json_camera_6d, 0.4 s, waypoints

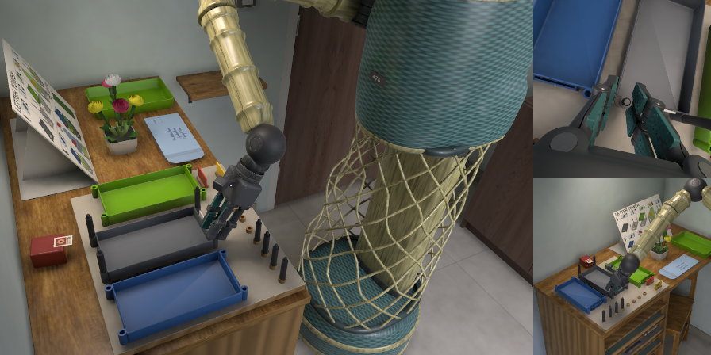R -117 114 1058, -50 80 33, -46 -57 68, 24. Base. Camera 838, 8 -78 -62
{"arm": {"position": [-0.117, 0.114, 1.058], "rotation": [-0.734, -0.191, -0.652, -0.456, -0.572, 0.682], "gripper": 0.024}, "base": [0.000, 0.000, 0.000]}

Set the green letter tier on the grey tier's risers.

{"arm": {"position": [-0.116, 0.069, 1.028], "rotation": [-0.736, -0.190, -0.650, -0.456, -0.570, 0.683], "gripper": 0.024}, "base": [0.000, 0.000, 0.000]}
